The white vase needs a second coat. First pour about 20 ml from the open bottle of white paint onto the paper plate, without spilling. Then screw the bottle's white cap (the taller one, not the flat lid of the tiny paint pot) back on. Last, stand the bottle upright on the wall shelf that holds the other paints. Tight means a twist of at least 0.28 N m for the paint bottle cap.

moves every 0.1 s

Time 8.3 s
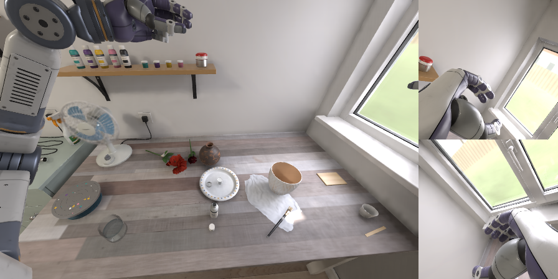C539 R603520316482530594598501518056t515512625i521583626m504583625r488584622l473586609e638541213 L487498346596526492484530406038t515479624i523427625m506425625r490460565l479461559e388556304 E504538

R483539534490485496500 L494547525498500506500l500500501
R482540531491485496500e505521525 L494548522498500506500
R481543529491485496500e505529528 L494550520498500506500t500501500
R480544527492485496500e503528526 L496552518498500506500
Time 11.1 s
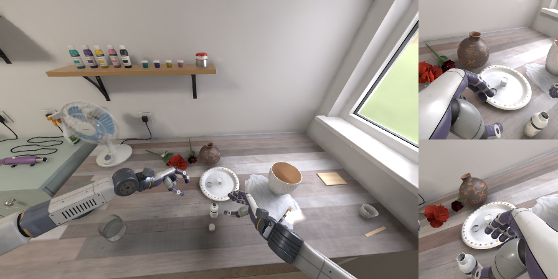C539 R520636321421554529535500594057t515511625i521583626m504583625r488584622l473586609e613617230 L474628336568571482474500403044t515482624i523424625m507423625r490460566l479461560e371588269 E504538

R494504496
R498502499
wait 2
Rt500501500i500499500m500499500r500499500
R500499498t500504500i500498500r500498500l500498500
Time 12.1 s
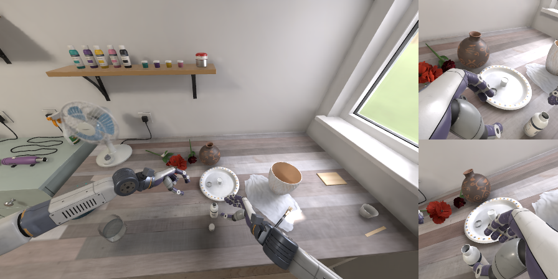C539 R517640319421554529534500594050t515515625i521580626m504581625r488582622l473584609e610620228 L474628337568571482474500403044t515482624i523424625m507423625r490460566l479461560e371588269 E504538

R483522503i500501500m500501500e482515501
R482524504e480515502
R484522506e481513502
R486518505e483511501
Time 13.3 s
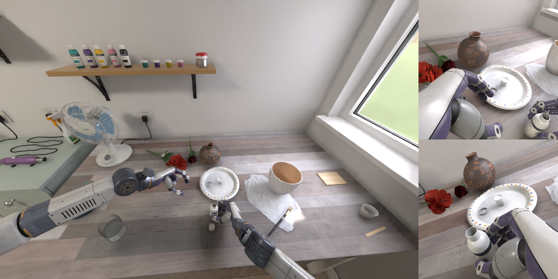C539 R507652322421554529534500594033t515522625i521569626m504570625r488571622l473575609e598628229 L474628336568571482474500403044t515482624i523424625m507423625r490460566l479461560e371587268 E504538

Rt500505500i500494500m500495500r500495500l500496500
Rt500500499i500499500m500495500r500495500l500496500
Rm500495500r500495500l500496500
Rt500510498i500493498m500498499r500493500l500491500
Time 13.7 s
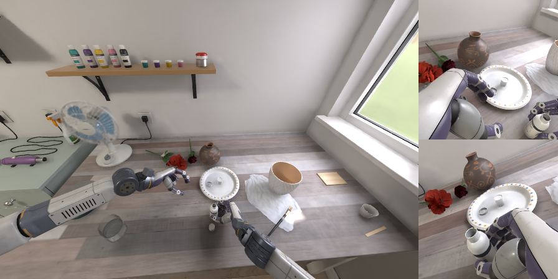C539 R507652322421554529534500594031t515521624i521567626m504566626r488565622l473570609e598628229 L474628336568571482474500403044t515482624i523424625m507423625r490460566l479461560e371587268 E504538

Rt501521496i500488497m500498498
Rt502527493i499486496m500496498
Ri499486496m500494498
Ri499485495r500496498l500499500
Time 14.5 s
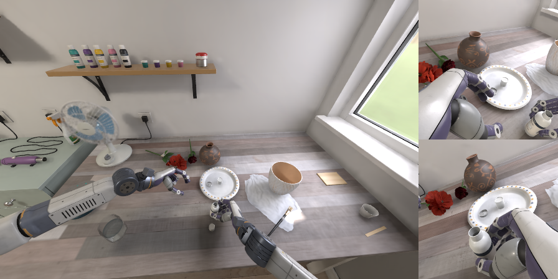C539 R507649322422555529534500594027t515525624i521567626m504567625r487559621l472562609e598628229 L474628336568571482474500403044t515482624i523424625m507423625r490460566l479461560e371587268 E504538

R504481509501498496500
R507482516502496494500
R510486524503495490500r500499500
R513490531503493487500e517480543
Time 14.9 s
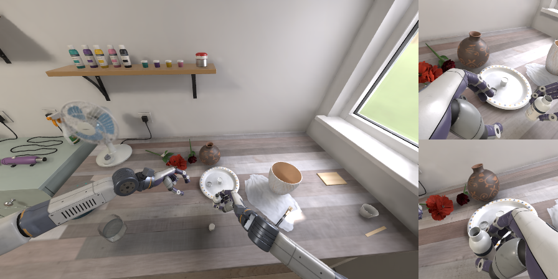C539 R510643329427563526529494596027t515525624i521567626m504567625r488560621l472562609e603624239 L474628336568571482474500403044t515482624i523424625m507423625r490460566l479461560e371587269 E504538

R515494536504492485500e517476546
R516495538504491484500e514474544
R515496538504491484500e510474540
R515496538504492484500e507474538
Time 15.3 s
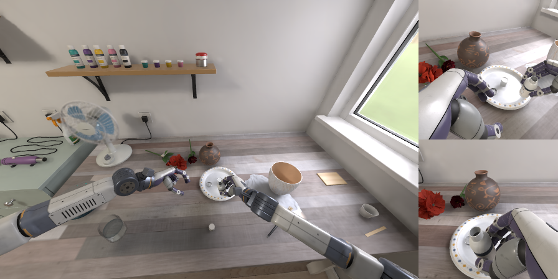C539 R517642345439577521514484598027t515525624i521567626m503567625r488560621l472562609e609614257 L474628336568571482474500403044t515482624i523424625m507423625r490460566l479461560e371588268 E504538

R515497535505492483500
R513497529505493483500
R510498522506495483500
R506499515507497483500
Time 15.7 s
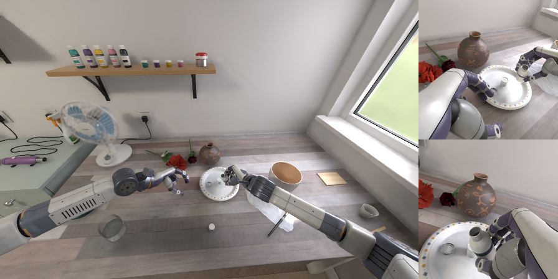C539 R523642356457588523500475597027t515525624i521567626m503567625r488560621l472562609e610606269 L474628336568571482474500403044t515482624i523424625m507423625r490460566l479461560e371587268 E504538

R503500508507498483500
R502501504508500483500
R501502501508500483500
R501502500508500483500e492502506
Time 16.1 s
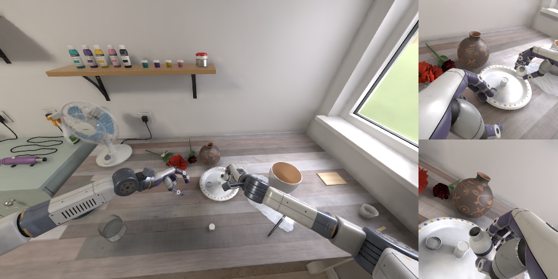C539 R525643358479593532492466594027t515525624i521567626m503567625r488560621l472562609e607607272 L474628336568571482474500403044t515482624i523424625m507423625r490460566l479461560e371588268 E504538

R501502500508500484500
R499502500507500486500
R499503499505500489500
R500502500504500492500
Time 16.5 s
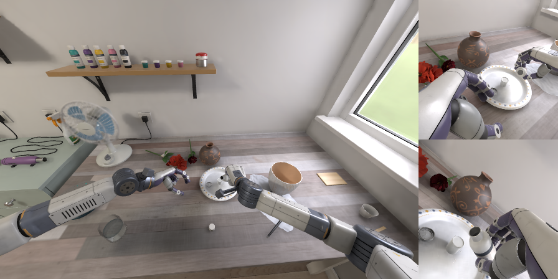C539 R526644358497592540485460590027t515525624i521567626m503567625r488560621l472562609e604608274 L474628336568571482474500403044t515482624i523424625m507423625r490460566l479461560e371588268 E504538

hold
R500500500501500498500
hold
hold
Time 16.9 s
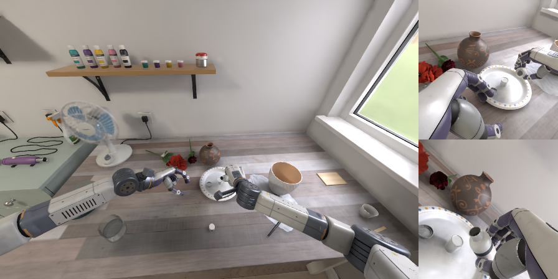C539 R526644358499591541484459590027t515525624i521567626m503567625r488560621l472562609e603608274 L474628336568571482474500403044t515482624i523424625m507423625r490460566l479461560e371588268 E504538

hold
hold
hold
hold
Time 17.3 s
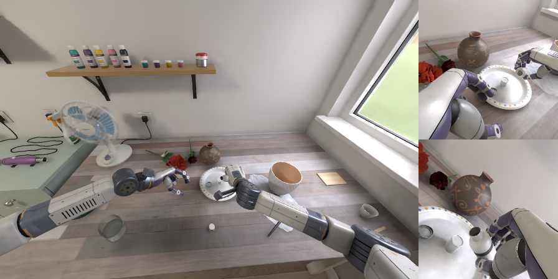C539 R526644358499591541484459590027t515525624i521567626m503567625r488560621l472562609e603608274 L474628336568571482474500403044t515482624i523424625m507423625r490460566l479461560e371588268 E504538

hold
hold
hold
hold
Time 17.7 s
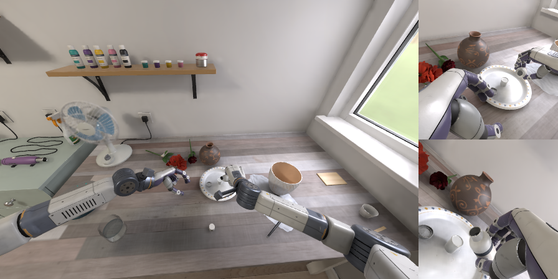C539 R526644358499591541484459590027t515525624i521567626m503567625r488560621l472562609e603608274 L474628336568571482474500403044t515482624i523424625m507423625r490460566l479461560e371588268 E504538

hold
hold
hold
hold
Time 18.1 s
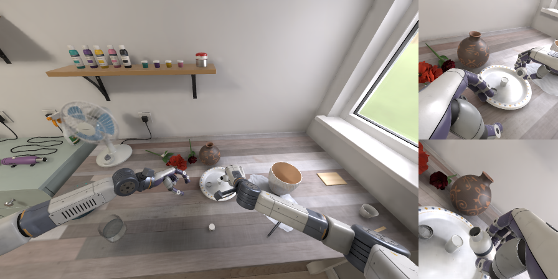C539 R526644358499591541484459590027t515525624i521567626m503567625r488560621l472562609e603608274 L474628336568571482474500403044t515482624i523424625m507423625r490460566l479461560e371588268 E504538

hold
hold
hold
hold
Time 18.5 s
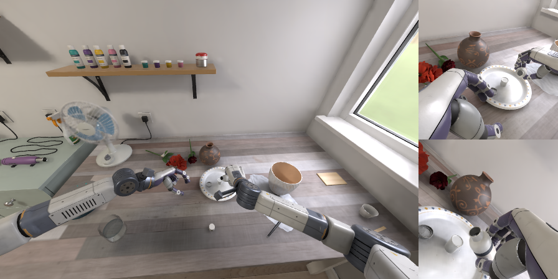C539 R526644358499591541484459590027t515525624i521567626m503567625r488560621l472562609e603608274 L474628336568571482474500403044t515482624i523424625m507423625r490460566l479461560e371588268 E504538

hold
hold
hold
hold
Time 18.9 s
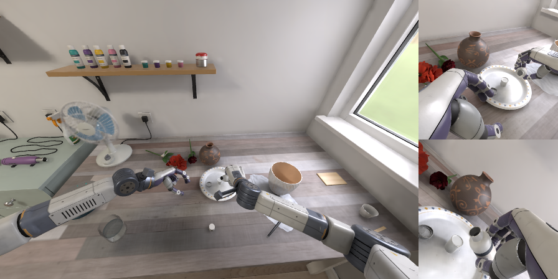C539 R526644358499591541484459590027t515525624i521567626m503567625r488560621l472562609e603608274 L474628336568571482474500403044t515482624i523424625m507423625r490460566l479461560e371588268 E504538

hold
R499501499502500495500
R498503499505500489500
R496507498509500481500e486506507
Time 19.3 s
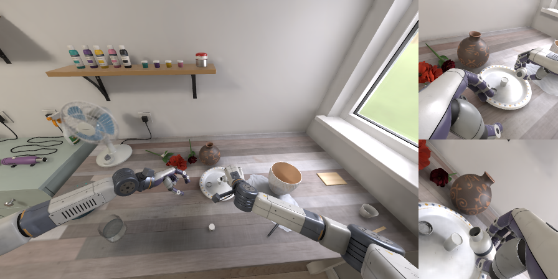C539 R526644358508589545480457588027t515525624i521567626m503567625r488559621l472562609e601609275 L474628336568571482474500403044t515482624i523424625m507423625r490460566l479461560e371588268 E504538

R495510498512500474500e481508509
R495510497514500471500e477509509
R494508497514500471500e477509508
R495505497512500477500e481506507
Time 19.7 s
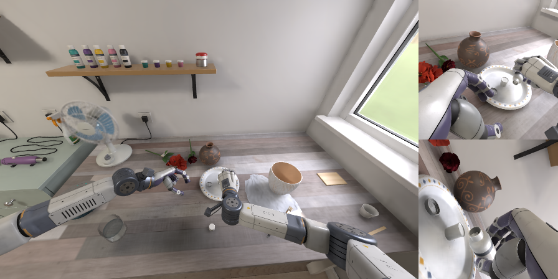C539 R525647357540569560461453579027t515525624i521567626m503567625r488559621l472562609e593612278 L474628336568571482474500403044t515482624i523424625m507423625r490460566l479461560e371587269 E504538

R496503498508500484500
R498501499504500491500
hold
hold
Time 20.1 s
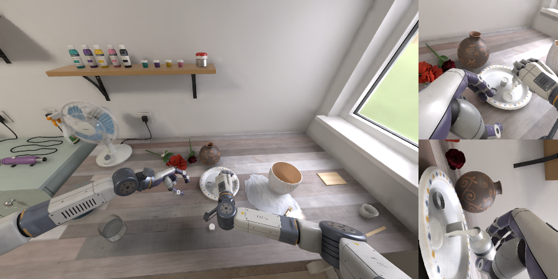C539 R524647357548561564456454577027t515525624i521567626m503567625r488559621l472562609e590613280 L474628336568571482474500403044t515482624i523424625m507423625r490460566l479461560e371587268 E504538

hold
hold
hold
hold
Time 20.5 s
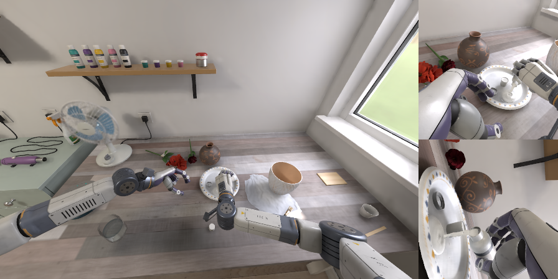C539 R524647357548561564456454577027t515525624i521567626m503567625r488559621l472562609e590613280 L474628336568571482474500403044t515482624i523424625m507423625r490460566l479461560e371587268 E504538

hold
hold
hold
hold
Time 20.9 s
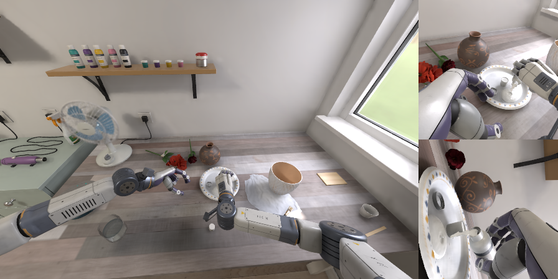C539 R524647357547561564456454577027t515525624i521567626m503567625r488559621l472562609e590613280 L474628336568571482474500403044t515482624i523424625m507423625r490460566l479461560e371587268 E504538

hold
R501500500500500501500
R501499501498500504500
R503498501495500511500
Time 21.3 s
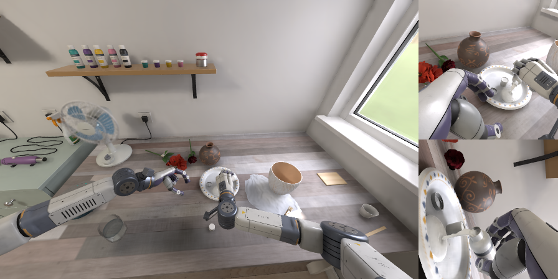C539 R525647357545564562458453578027t515525624i521567626m503567625r488559621l472562609e590613279 L474628336568571482474500403044t515482624i523424625m507423625r490460566l479461560e371587268 E504538

R504496502491500519500
R506493502488500526500
R505490502486500529500e522490494
R504490502487500527500e521489495
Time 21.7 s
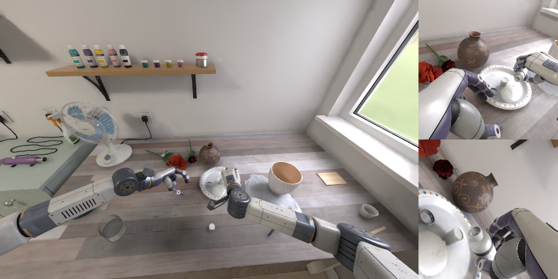C539 R525645358518585550475455586027t515525624i521567626m503567625r488559621l472562609e598611276 L474628336568571482474500403044t515482624i523424625m507423625r490460566l479461560e371587269 E504538

R502491502489500523500
R501494501492500517500
R501496500495500510500
R500498500498500505500
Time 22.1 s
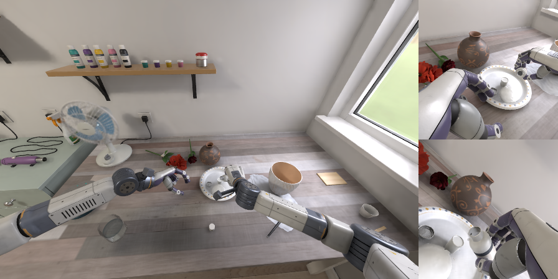C539 R525643358499591541484459590027t515525624i521567626m503567625r488559621l472562609e603608275 L474628336568571482474500403044t515482624i523424625m507423625r490460566l479461560e371587269 E504538

hold
R500500500500500500500
hold
hold
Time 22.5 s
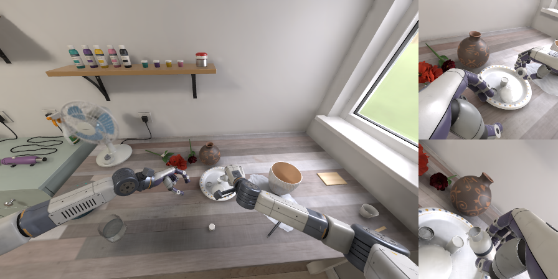C539 R525643358498591541485459590027t515525624i521567626m503567625r488559621l472562609e603608274 L474628336568571482474500403044t515482624i523424625m507423625r490460566l479461560e371587268 E504538

hold
hold
hold
hold
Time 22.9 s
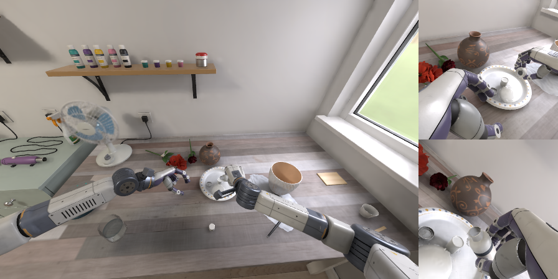C539 R525643358499591541485459590027t515525624i521567626m503567625r488559621l472562609e603608274 L474628336568571482474500403044t515482624i523424625m507423625r490460566l479461560e371587268 E504538

hold
hold
hold
hold
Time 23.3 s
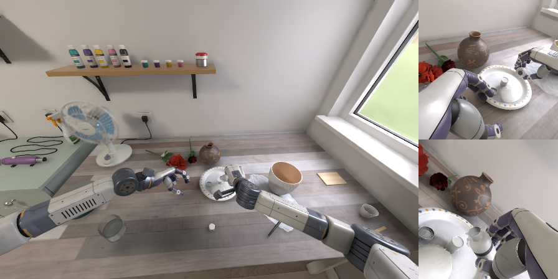C539 R525643358499591541485459590027t515525624i521567626m503567625r488559621l472562609e603608274 L474628336568571482474500403044t515482624i523424625m507423625r490460566l479461560e371587268 E504538

hold
hold
hold
hold
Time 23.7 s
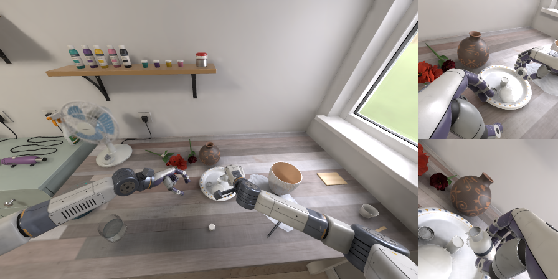C539 R525643358499591541485459590027t515525624i521567626m503567625r488559621l472562609e603608274 L474628336568571482474500403044t515482624i523424625m507423625r490460566l479461560e371587268 E504538

hold
R500499499499500502500 L503501498500501502500
R500499498498500504500 L506503495501501504500
R499498497496500507500 L512505490503502508500
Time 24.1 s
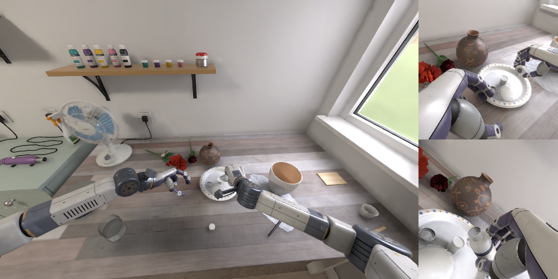C539 R525643357495592539486460591027t515525624i521567626m503567625r488559621l472562609e603608274 L475629335565574482473500404044t515482624i523424625m507423625r490460566l479461560e372588269 E504538

R499497496495500510500 L517508485504504511500
R498495495493500514500 L521509481506505514500
R498495494492500516500 L524511479507506516500
R498495493492500517500 L526512478507506517500
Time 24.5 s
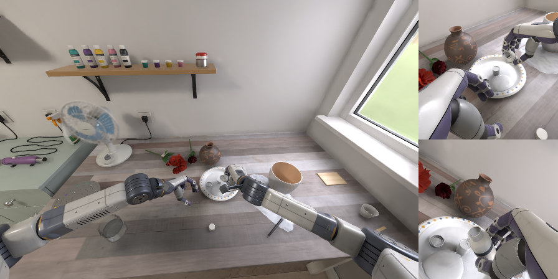C539 R523641355477592530493467594027t515525624i521567626m503567625r488560621l472562609e606607272 L483633327548586484465502406044t515482624i523424625m507423625r490460566l479461560e377595272 E504538

R498496493492501517500e510496492 L527512478507506517500
R499497493493503517500e508499491 L527512477507506518500
R498499493494504517500e506503489 L527512476507506518500
R499502492494506517500 L526512477507506517500
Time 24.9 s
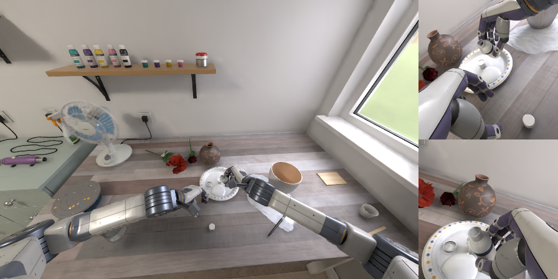C539 R522640352456587524505476597027t515525624i521567626m503567625r488560621l472562609e609607268 L493639318524597491457502410044t515482624i523424625m507423625r490460566l479461560e388605279 E504538

R500502492494508516500 L526512477507505517500
R499503492495508516500 L523511479506505515500
R499503492495508516500 L520510482505505513500e535513516
R499504492495509516500 L514507488503503510500
